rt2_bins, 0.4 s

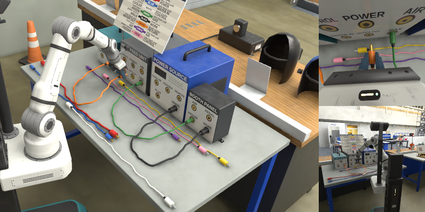R 543 385 97, 38 12 -92, 32 -95 1, 18. Base. Camera 35 -1289 1162, 33 74 -59, 93 -36 7

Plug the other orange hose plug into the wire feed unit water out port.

0 136 133 108 128 129 130 255 128 128 128
